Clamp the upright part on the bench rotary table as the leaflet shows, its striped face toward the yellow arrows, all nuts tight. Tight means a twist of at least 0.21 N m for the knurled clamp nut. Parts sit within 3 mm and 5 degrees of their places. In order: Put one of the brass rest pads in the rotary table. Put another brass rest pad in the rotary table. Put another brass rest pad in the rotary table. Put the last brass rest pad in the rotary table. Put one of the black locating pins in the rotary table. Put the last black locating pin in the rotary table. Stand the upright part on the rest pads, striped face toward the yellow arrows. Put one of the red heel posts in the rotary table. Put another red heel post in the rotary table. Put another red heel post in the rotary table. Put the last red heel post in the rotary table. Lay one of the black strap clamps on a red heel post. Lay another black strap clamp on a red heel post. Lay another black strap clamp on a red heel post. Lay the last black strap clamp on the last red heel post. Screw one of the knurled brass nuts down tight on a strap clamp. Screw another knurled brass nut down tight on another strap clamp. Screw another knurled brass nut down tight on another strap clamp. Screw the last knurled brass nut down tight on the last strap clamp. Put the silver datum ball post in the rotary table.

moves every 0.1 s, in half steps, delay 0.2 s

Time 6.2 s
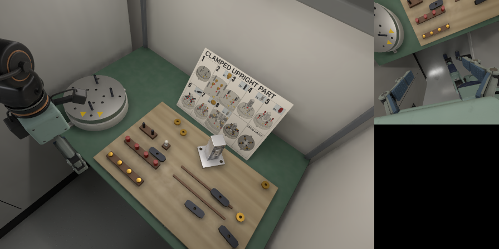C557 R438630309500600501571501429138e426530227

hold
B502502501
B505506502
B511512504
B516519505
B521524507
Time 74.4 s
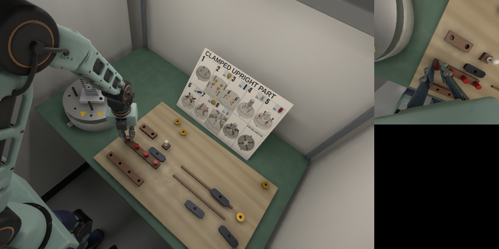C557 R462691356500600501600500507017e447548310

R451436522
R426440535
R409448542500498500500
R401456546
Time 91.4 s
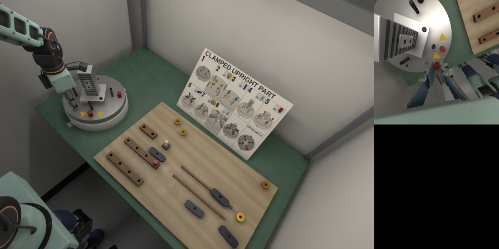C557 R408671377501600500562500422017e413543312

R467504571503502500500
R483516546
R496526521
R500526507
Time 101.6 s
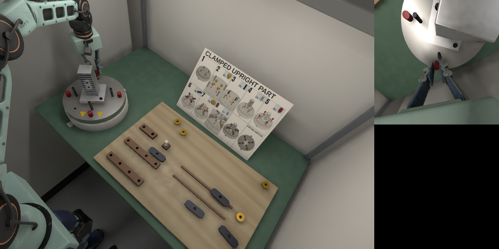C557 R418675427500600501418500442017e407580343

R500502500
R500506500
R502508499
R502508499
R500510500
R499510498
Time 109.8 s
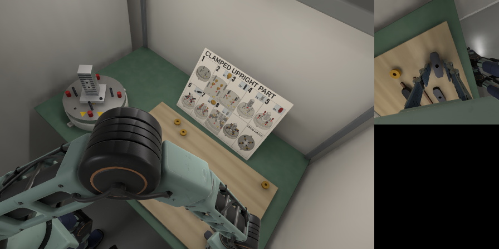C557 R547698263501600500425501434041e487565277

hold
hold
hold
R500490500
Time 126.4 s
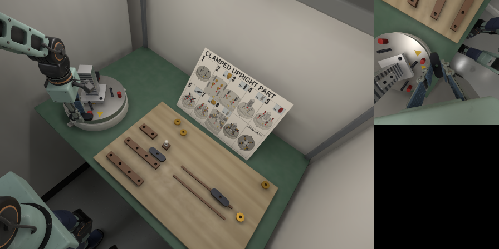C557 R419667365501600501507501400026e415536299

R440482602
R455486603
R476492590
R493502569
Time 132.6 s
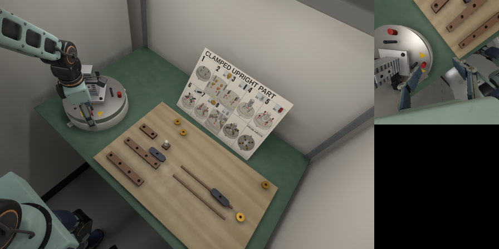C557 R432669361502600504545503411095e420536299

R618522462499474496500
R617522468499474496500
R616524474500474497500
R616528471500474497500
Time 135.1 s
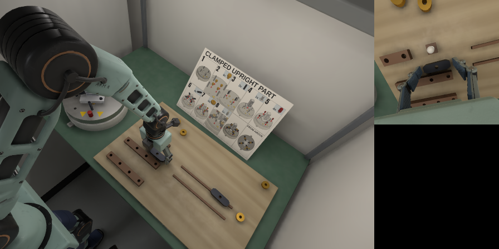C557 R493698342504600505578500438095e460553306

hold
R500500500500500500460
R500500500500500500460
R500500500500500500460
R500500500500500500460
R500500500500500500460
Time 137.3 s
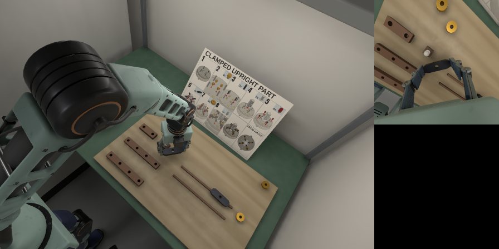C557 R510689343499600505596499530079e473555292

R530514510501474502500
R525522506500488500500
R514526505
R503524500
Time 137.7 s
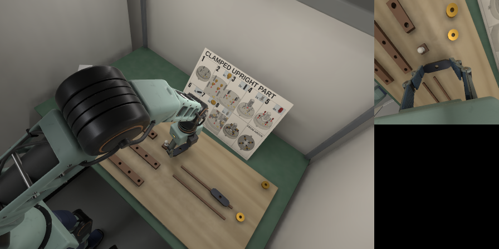C557 R517691345497600505581499558079e480562290

R500518500
R500510500
hold
hold
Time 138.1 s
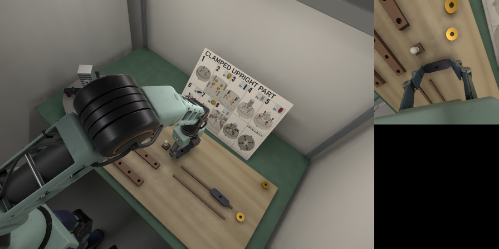C557 R519696346497600506580499559079e483565292

hold
R500500500
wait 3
R500500500
R500504500
R500506500
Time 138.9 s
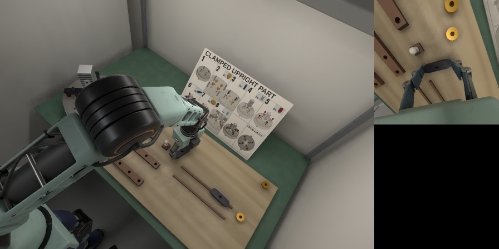C557 R519697346498600506581499559079e483566292

R500506500
R500504500
R500498500
hold
hold
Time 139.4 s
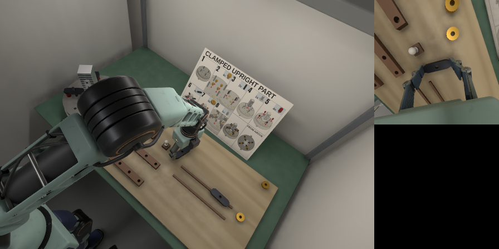C557 R519698346497600506580499559079e483566292

hold
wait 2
R500500500500500500513
hold
hold
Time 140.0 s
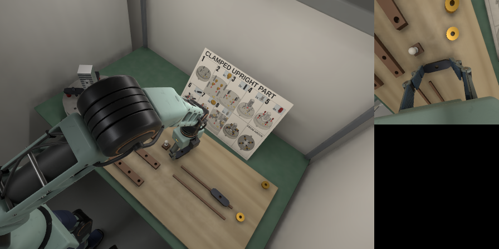C557 R518698346498600505581499559079e483566292

hold
R499498498
R499484498
R500468500
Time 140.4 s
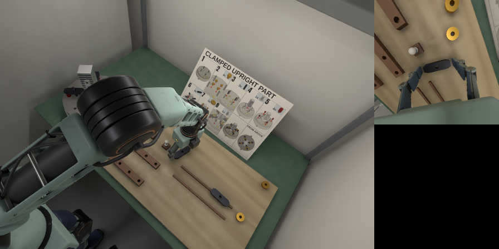C557 R519698346498600506581499559093e483566292

R500464500498512501500
R500470497498528501500
R500476497498544501500
R500478493496556501500
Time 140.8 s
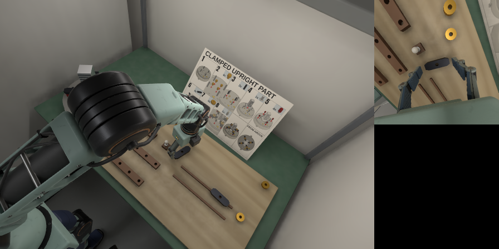C557 R518693346498600505583499556093e481563291

R500480493496564501500
R500480493496568501500
R499480488496570501500
R499480488497568500500
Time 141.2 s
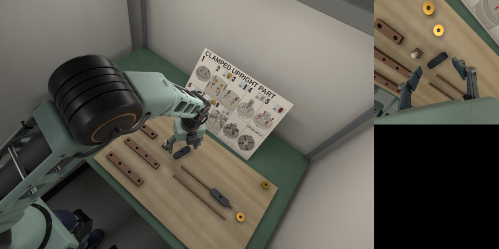C557 R518688344499600504598500519093e476559293

R497482487497568500500
R500484487497568500500
R500490493497566500500
R500498500497564500500
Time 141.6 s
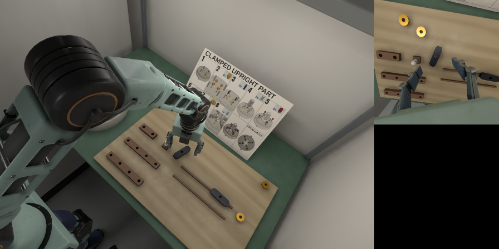C557 R518683342500600503594501467093e470555296

R501506504497554500500
R503514510498544501500
R503528520500526500500
R504542528
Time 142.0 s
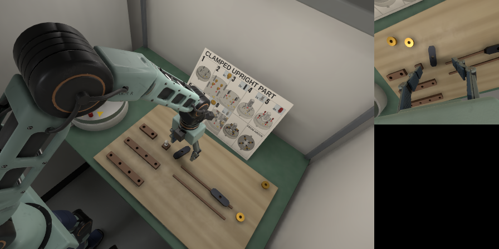C557 R518683341501600501568500427093e467554300

R503540518
R499528506
R499514498
hold
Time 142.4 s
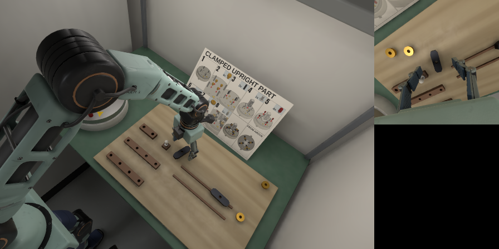C557 R519690346501600501559500419093e469560305

hold
R500500500
hold
hold
R500510500500500500460
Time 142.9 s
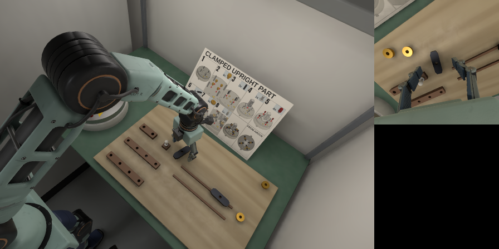C557 R519692346501600501559500420093e470560306

R501522502500500500460
R501526502500500500460
R498522501500500500462
R500514500
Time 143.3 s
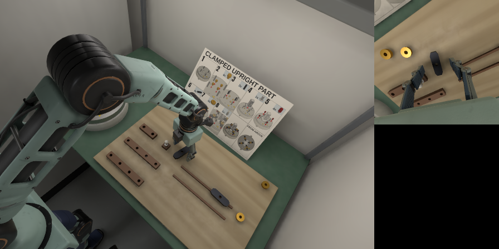C557 R519695346501600501559500420073e471562306

hold
hold
hold
hold
R500500500500500500460
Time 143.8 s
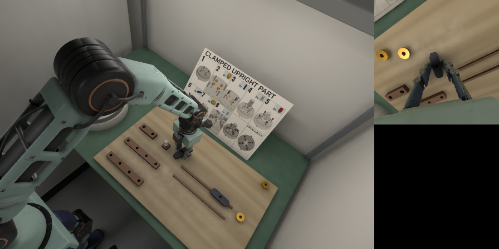C557 R519698346501600501559500420041e472564307

hold
hold
hold
hold
hold
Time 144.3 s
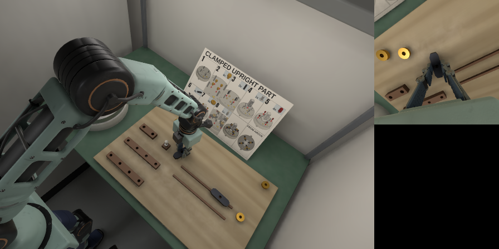C557 R519698346501600501559500420026e472564307

R500492500
R500474500
R491452505500496500500
R476434511500488500500
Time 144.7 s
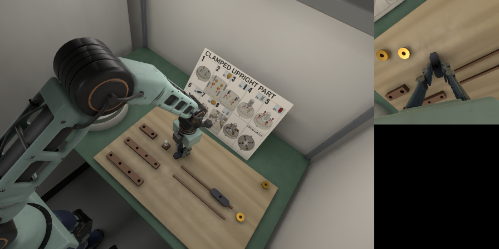C557 R519697346501600501559500420026e471563307

R453430521500480500500
R427430533500472500500
R404440539498466501500
R395452541498464501500
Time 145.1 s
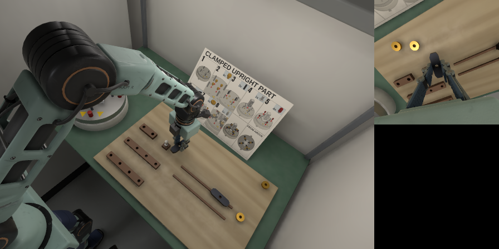C557 R513684348501600501566500425026e465555304

R391462541498464501500
R389470540498464501500
R387474540498464501500
R387476540500464500500
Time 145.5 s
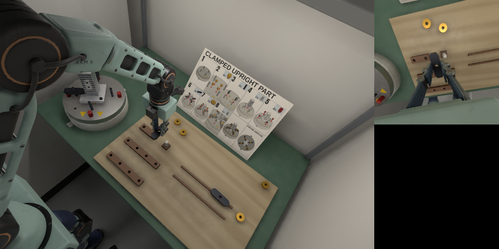C557 R491673357501600501584499445026e452546302

R387478540501466502500
R387480540500464503500
R387480540500464503500
R385480538500464500500
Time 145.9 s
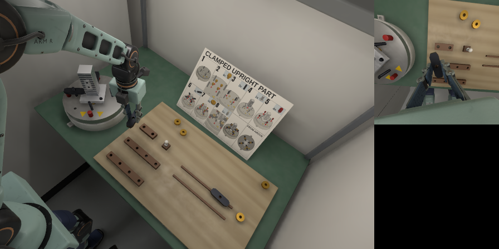C557 R465668366501600501595499470026e441541302

R387480540500466500500
R392480540501468502500
R407486536501476502500
R427496533
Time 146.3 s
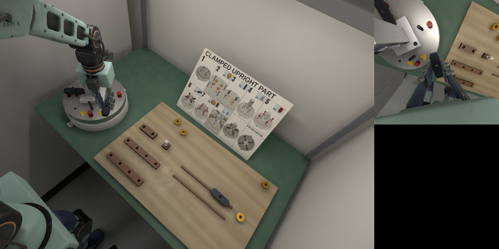C557 R440664374501600501600499497026e433540305

R452508527
R478522517
R495526506501498502500
R500520503
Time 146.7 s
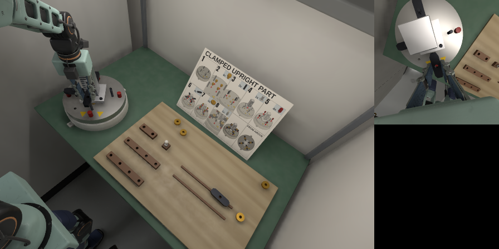C557 R423663382501600501600499508026e428542309

R500510500500500500500
hold
R500500500
R502500499
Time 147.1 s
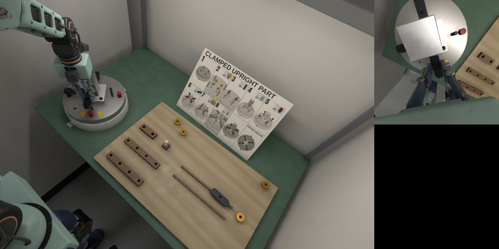C557 R422667383500600501600500509026e429544312

hold
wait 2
R499500498
R497502500
R498506501
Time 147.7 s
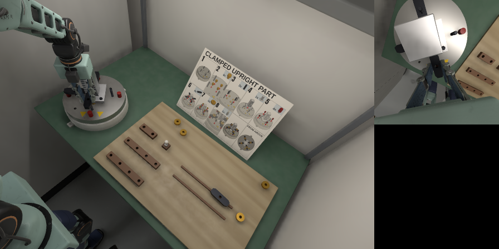C557 R423668383500600501600500509026e429544312

R500508500
R500510500
R500510500
R500510500
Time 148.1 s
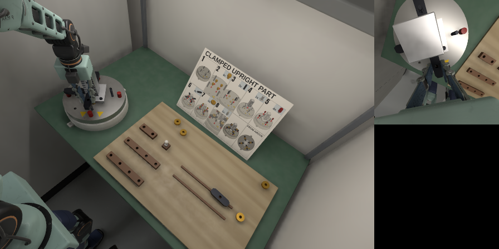C557 R422669383500600501600500509026e429545313

R500508500
R500508500
R500510500
R499510498
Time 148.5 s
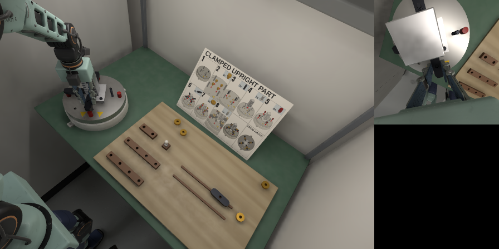C557 R422671383500600501600500509026e429546314

R500510500
R500510500
R500508500
R500508500
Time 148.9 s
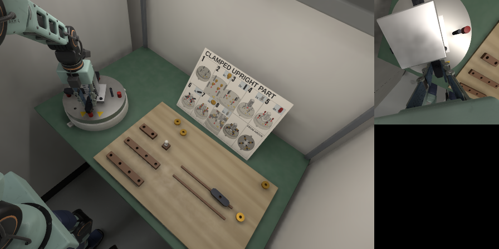C557 R422674383500600501600500509026e429547316

R500510500
R502508499
hold
hold
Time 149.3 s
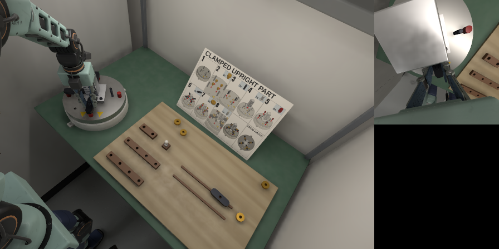C557 R422676383500600501600500509026e429548317

R500500500
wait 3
R500500500500500500515
hold
hold
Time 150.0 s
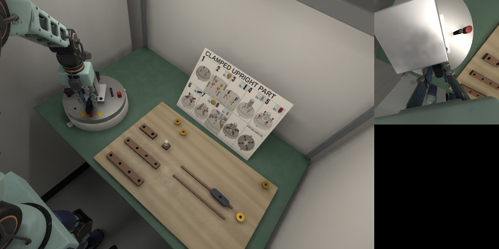C557 R422676383500600501600500509026e429548317

hold
R500498500
R500490500
R502476499
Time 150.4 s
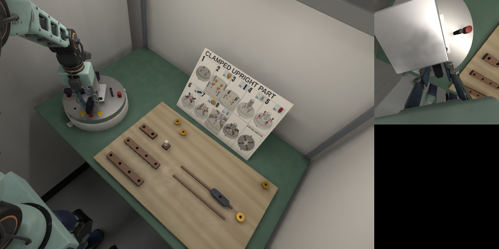C557 R422676383500600501600500509041e429548317

R502462499
R508458497
R525462483500496500500
R549470465500492500500
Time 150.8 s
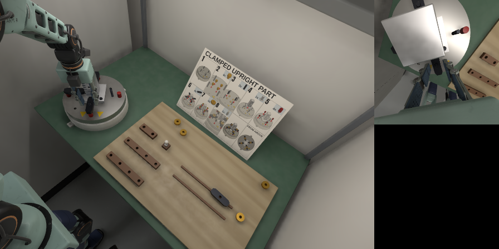C557 R422671383500600501600500509041e429546314

R578482447498488501500
R596494438498484501500
R602504436500484500500
R602506436499484498500
